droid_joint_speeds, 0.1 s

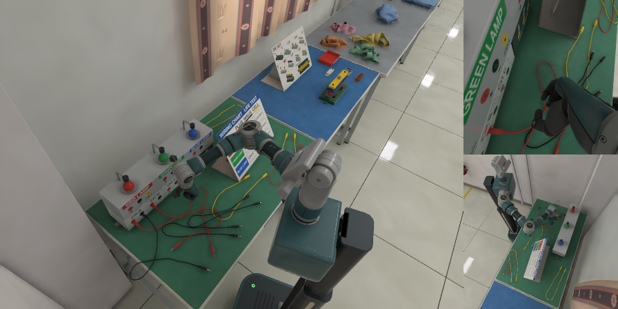R joints 73 42 -90 96 -110 86 3, 553 -148 93, 39 36 -85, -47 -71 -52, 11, tips 18 28 106, 17 66 108, 6 43 74, -10 41 65, -21 39 59. Torso joints 748. Base. Camera 135 476 1249, 19 -62 -76, -94 -35 5

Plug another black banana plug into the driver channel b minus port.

[-0.03, 0.33, 0.14, 0.13, 0.60, 0.26, -0.04, 0.89, 0.000, 0.000, 0.000, 0.000, 0.000, 0.000, 0.000, 0.000, 0.000, 0.000, 0.000, 0.000, 0.000, 0.000, 0.000, 0.000, 0.000, 0.000, 0.00]
